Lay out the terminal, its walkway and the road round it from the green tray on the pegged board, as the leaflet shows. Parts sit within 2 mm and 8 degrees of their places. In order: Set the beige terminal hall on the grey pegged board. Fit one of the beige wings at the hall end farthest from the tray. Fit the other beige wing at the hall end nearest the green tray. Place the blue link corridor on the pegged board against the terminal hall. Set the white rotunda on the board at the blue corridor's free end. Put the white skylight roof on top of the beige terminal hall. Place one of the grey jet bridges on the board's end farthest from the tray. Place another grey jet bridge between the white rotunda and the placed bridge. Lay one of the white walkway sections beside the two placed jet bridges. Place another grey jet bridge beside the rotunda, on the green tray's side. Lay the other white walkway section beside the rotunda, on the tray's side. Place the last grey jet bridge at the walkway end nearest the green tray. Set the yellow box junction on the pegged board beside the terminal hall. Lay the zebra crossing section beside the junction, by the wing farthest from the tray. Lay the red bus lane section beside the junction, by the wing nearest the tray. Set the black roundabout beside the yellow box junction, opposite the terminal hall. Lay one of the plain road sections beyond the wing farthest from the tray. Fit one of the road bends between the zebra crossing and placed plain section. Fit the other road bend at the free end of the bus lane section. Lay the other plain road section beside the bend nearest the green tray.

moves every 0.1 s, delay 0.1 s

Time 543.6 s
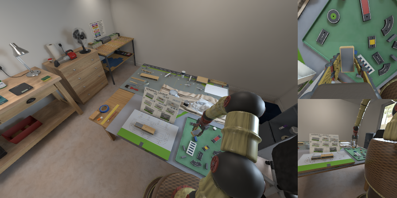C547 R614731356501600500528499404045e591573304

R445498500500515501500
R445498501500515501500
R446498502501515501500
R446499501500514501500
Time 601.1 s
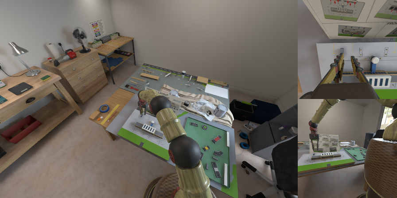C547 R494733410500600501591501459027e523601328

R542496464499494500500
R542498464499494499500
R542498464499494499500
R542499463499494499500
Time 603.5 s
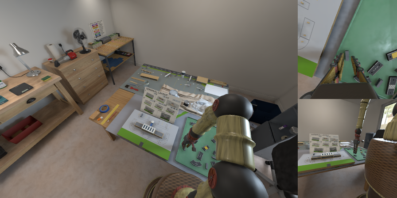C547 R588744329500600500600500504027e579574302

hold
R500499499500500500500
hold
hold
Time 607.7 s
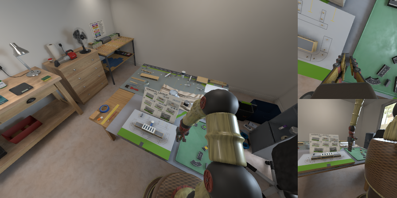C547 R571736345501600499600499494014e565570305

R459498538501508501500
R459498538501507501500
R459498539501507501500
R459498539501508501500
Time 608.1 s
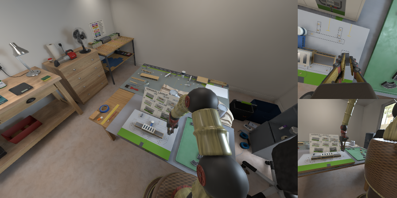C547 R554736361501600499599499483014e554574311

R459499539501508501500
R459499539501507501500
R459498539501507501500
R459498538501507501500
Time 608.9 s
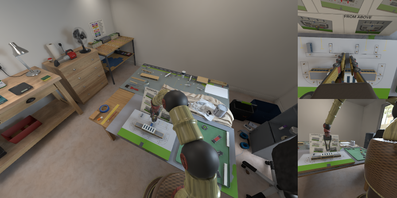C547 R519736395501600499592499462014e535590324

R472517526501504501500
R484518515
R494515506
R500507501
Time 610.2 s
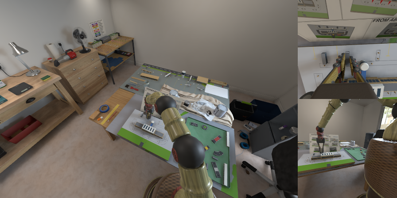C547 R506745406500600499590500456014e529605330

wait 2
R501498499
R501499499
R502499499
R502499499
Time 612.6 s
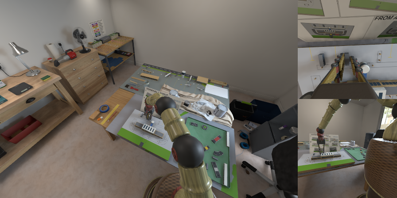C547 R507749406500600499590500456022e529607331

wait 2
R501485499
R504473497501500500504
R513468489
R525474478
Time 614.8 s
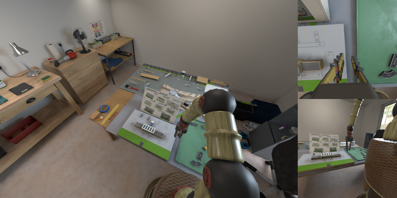C547 R575736348499600500589501455026e568571305

R544499463
R544499463
R544498463500501498500
R544499463
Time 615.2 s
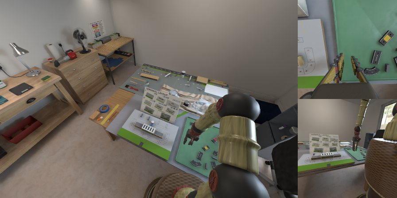C547 R593736333499600500590501455026e581569298

R543499463
R544499464
R543499463
R543499463
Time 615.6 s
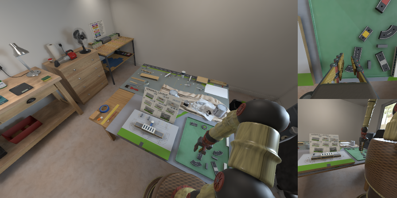C547 R612736318499600501589501455026e593568289

R543498463
R544498463
R543499463
R543499463
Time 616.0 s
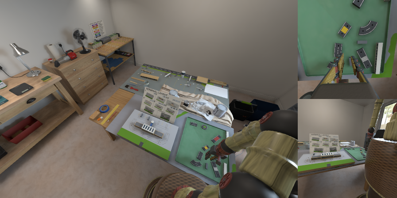C547 R630736302499600501589501455026e605568278

R543500464499501499500
R543502465
R537510469
R531517475
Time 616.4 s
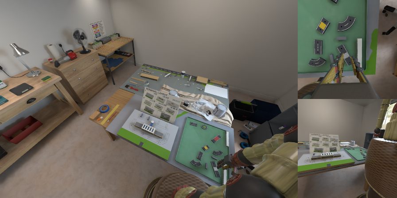C547 R648737287499600501589501454026e615570268

R519519484
R508516493
R501508498
hold
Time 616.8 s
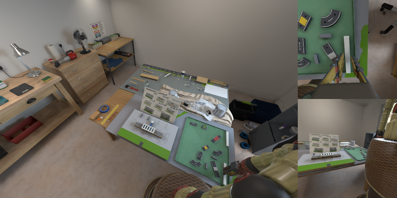C547 R656745280499600501589501454026e623577265

R500498500
hold
hold
hold
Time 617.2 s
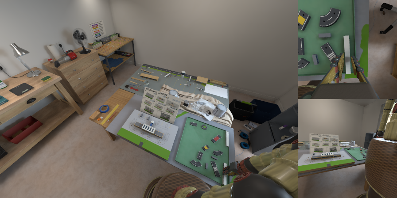C547 R657746280500600500589500454026e624578265

hold
hold
R499498500
R498499500
R498499500
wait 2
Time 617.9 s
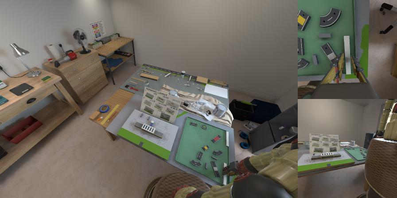C547 R656746280500600500589500454026e624578265

R500501500
R501504500500499500500
R500507500
R499509500
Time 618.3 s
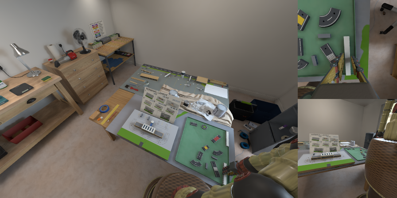C547 R657747280500600500589500455026e625579266

R499508499
R499506499
R499505499
R499504499
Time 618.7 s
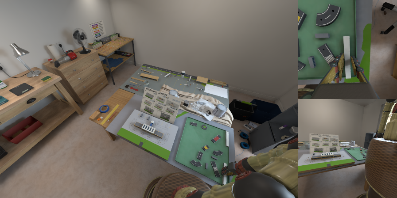C547 R657751280500600500589500455026e626582266

hold
hold
R499499500500500500484
hold
hold
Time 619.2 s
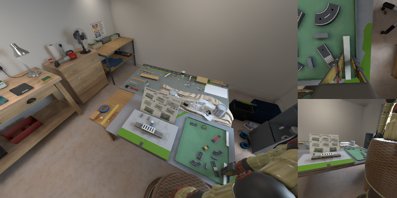C547 R657752280500600500589500455026e627583267

R499498499
hold
hold
hold
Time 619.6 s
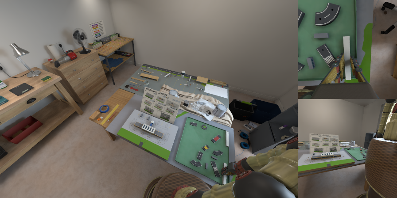C547 R657752280500600500589500455020e627583267

hold
hold
hold
R498484500
R497469501
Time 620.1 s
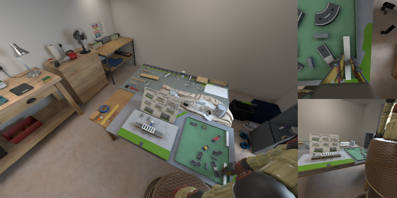C547 R657752280500600500589500455019e627583267

R491457505500497500500e473469494
R483455510500495500500
R472463519500492500500
R463475527500489501500
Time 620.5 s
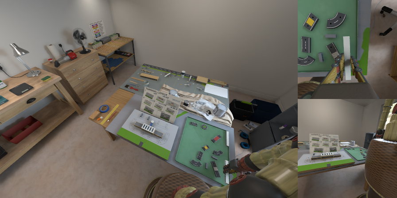C547 R653736283501600500591499458019e616570265

R457489532500488501500
R455496534500487501500
R453499533501487501500
R453499533501487501500
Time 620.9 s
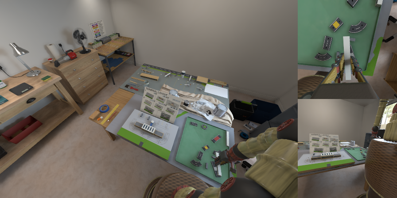C547 R637730296501600499597499474019e604564272

R453499533501486501500
R453499533501486501500
R453499533501487501500
R454499533501487501500
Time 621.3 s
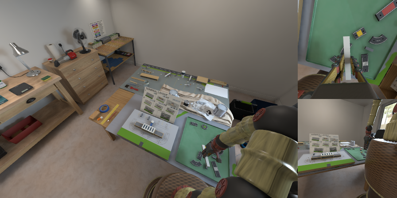C547 R618730310501600499600499493019e593562281

R454499533501486502500
R453499533501486502500
R453499534500487501500
R454499534500487501500
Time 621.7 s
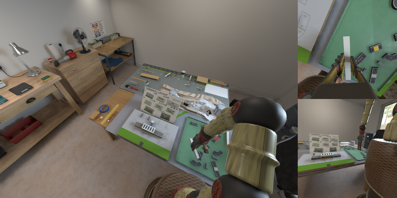C547 R598730324501600500599499513019e581563289

R454499534501487501500
R454499534501486502500
R454499533501486502500
R454499533501487501500
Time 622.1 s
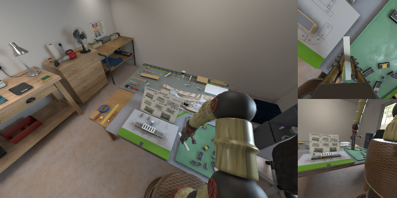C547 R579730338501600500595499532019e569564297

R454499534501487501500
R454499534500487501500
R454499534500487502500
R455499534500486502500
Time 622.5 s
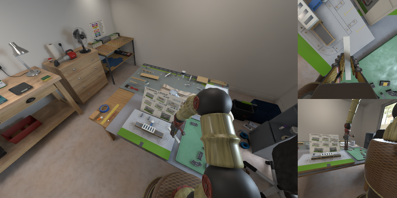C547 R560729353501600500587499549019e558567303

R455499534501486501500
R455499533501487501500
R454499533501487501500
R455499533501486501500
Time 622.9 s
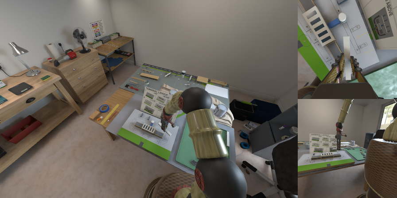C547 R541730367501600500576500565019e547572309

R455498534501487501500
R455498534500487501500
R455498533500487501500
R455499533501487501500
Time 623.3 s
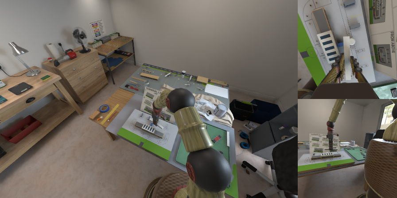C547 R522730381501600499562500579019e537579315

R456499533501488501500
R457500532501490501500
R460504529501493501500
R467509524
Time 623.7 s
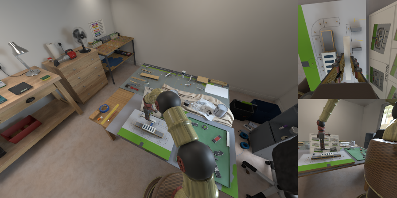C547 R503730396501600499547501588019e527589322

R480517515501499501500
R492523506
R499524500
R501520499
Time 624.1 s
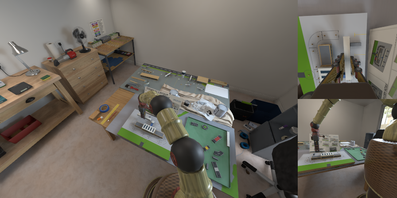C547 R493737403500600499544501590019e522600326

R501511499
hold
hold
hold
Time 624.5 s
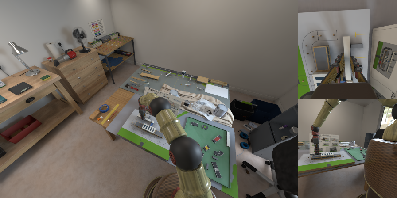C547 R493744403500600500544500590019e521605327

hold
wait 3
R502497498
hold
hold
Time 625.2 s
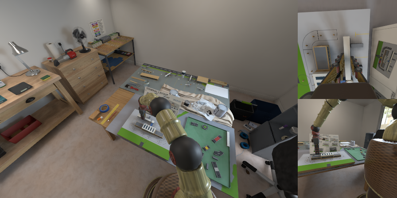C547 R493743403500600500544500590019e521604327

R501498499
hold
R502498499
R503498499
R505499499500500499500
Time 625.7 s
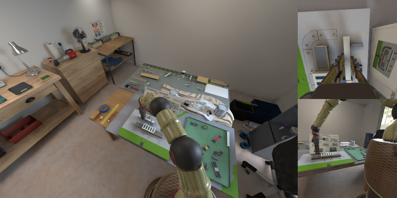C547 R493743403500600500544500590019e522604327

R505500500
R503500500
R501500499
R501501498
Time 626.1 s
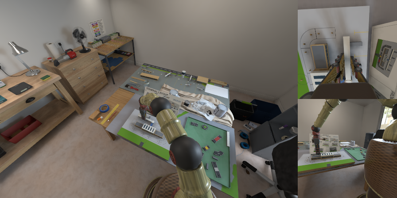C547 R495744403501600500544500590019e522605328

R501502498
R501501499
R501501499
R501501499
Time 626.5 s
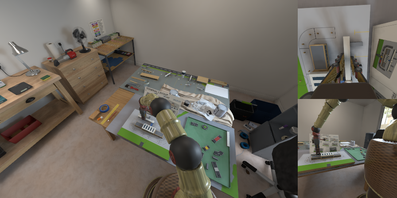C547 R495746403501600500544500590019e522606328

R501502499
R500502499
hold
R501499499
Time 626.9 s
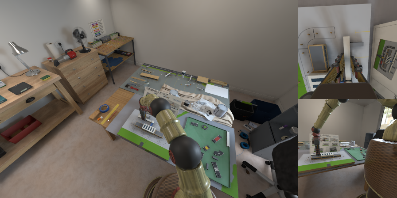C547 R495747403501600500544500590019e522607329

hold
hold
R501499499500500500510
R501499499500500500509
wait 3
